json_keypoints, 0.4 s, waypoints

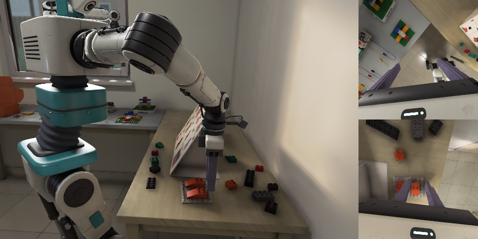R 253 -506 66, 0 0 -100, -77 -64 0, 48. L 436 340 396, 0 0 -100, 0 -100 0, 128. Base. Camera -270 -864 445, 69 67 -27, 70 -72 3
{"right": {"points": [252.1, -505.4, 186.0, 278.6, -484.4, 66.0, 226.6, -527.5, 66.0]}, "left": {"points": [435.8, 339.6, 516.0, 435.9, 265.5, 396.1, 435.9, 413.5, 396.0]}, "base": [0.0, 0.0, 0.000]}

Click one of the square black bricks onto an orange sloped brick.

{"right": {"points": [332.6, -642.9, 182.2, 365.7, -633.8, 62.4, 300.8, -652.2, 62.0]}, "left": {"points": [436.1, 339.2, 516.0, 436.2, 265.2, 396.0, 436.1, 413.2, 396.0]}}
